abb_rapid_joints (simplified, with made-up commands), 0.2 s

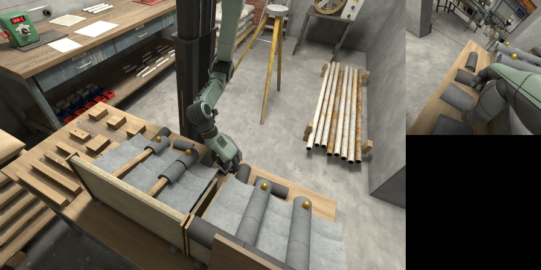R joints 73 9 89 34 -87 -70, 333 -405 56, -1 1 -100, 100 -1 -1, 68, tips 19 12 149, 31 99 150, 8 99 150, -13 49 79. Torso joints 715. Base. Camera 557 -910 788, -38 58 -72, 81 58 3
MoveAbsJ [72.7,9.2,89.2,34.5,-86.5,-70.3], v10, fine, tool0;
g_MoveTo 67.8;
Set_thumb [19.3,12.4,148.9];
Set_index [30.8,99.4,150.1];
Set_middle [8.4,99.2,150.2];
Set_ring [-13.3,48.6,79.4];
Set_torso [715.3];
Set_base [0.0,0.0,0.0];

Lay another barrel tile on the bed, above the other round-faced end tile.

MoveAbsJ [72.6,9.0,88.2,34.5,-85.6,-71.0], v20, fine, tool0;
g_MoveTo 59.1;
Set_thumb [19.3,17.4,148.9];
Set_index [30.8,94.4,150.1];
Set_middle [8.4,94.2,150.2];
Set_ring [-13.3,48.5,78.7];
